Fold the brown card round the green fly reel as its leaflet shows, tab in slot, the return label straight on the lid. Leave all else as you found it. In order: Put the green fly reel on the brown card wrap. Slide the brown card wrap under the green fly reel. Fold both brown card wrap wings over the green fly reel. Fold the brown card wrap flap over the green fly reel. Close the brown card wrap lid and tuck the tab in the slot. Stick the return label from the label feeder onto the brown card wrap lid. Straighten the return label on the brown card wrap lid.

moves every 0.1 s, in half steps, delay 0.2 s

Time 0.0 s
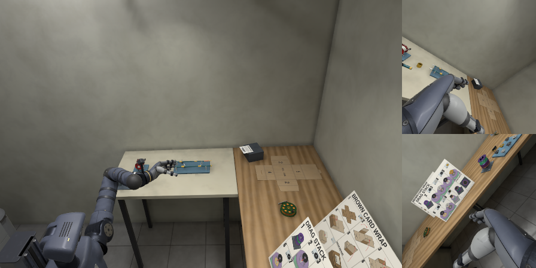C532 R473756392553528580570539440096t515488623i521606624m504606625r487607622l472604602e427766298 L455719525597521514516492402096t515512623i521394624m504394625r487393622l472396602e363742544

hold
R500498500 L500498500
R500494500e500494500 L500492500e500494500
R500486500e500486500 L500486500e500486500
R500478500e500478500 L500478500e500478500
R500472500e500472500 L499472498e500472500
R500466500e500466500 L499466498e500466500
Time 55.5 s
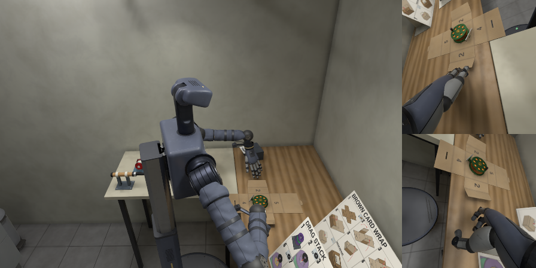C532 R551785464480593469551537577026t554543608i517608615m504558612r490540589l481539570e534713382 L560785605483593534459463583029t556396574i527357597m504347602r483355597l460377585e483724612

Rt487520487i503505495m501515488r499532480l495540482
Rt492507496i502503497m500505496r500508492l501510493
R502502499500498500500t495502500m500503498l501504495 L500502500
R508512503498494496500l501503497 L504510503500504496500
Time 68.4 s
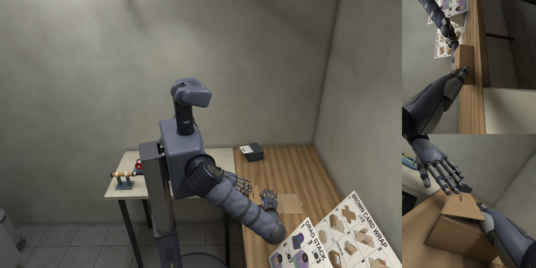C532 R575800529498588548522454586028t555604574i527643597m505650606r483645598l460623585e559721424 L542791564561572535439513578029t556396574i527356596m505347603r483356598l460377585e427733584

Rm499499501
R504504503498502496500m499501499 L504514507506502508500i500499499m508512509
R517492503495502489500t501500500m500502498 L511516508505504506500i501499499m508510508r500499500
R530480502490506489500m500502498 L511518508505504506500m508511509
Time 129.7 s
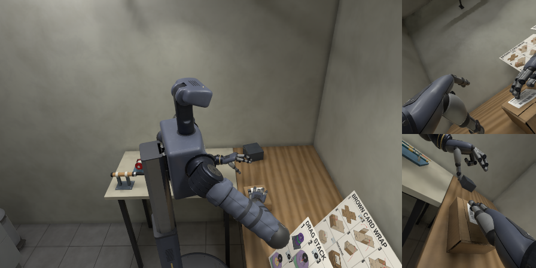C532 R559790526507594533529467590020t555604575i527642598m502637617r482643600l460623585e560717416 L552762575582554482447584512096t515512623i524396625m506394626r490460566l479460559e431721604

R502536495498500501500m504499501
R502536490m503499501
R502530490m502497503
R501524493m500495505r500500499
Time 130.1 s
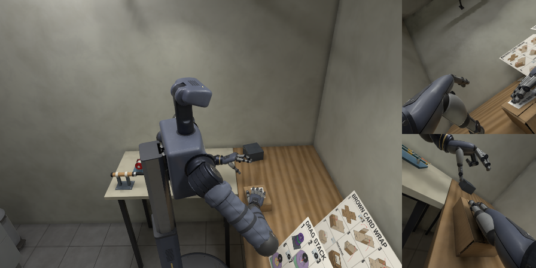C532 R558796528507592539529461587028t555604575i527643597m505650605r482645598l461623585e551727416 L552762575582554482447584512096t515512623i524395624m506394626r490460566l479460559e432721604

Rm500495506
R499512498m499494507r500498502
R496496506m499493508r500499502l499499501
R497478511i500498503r500498502l499499502e548466518
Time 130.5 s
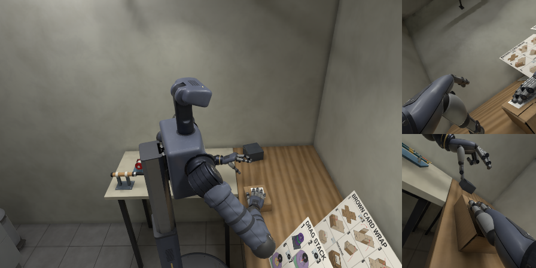C532 R558798527508592539528460587031t555604575i527645595m506655600r482647594l461624584e548729415 L552762575582554482447584512096t515512623i524395624m506394626r490460566l479460559e432721604

R497464511491500505500m499493507r500498503e556454517
R501466493i500499500r500499501 L501500502
R504484464i500500499m500503497l501500500
R507502438m500506494
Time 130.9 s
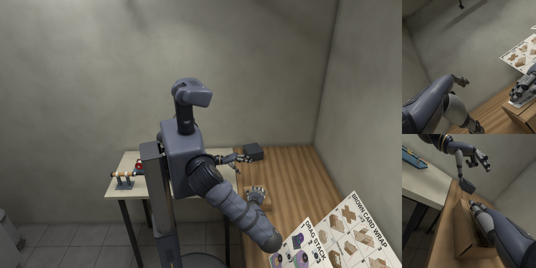C532 R558792529506593536530464588026t555604575i527643598m505648608r482645597l460623585e554724417 L552762575582554482447584511096t515512623i524395624m506394626r490460566l479460559e431722604

R509508430502500499500
R509512442l500499500
R504520469
R502526490l500499500
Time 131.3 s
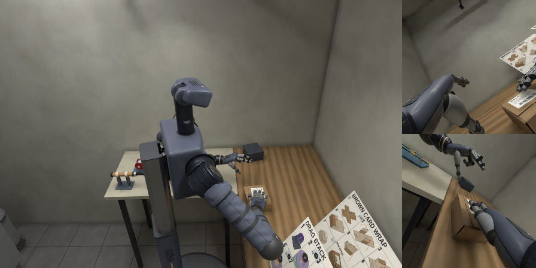C532 R559792516507593536529464589029t555604575i527643597m505653603r482645597l461622587e553721407 L552762575582554482447584512096t515512623i524395624m506394626r490460566l479460559e431721604

R502526495l499503496
R503524492
R503524489l499503496
R503522489i500499502m499498502
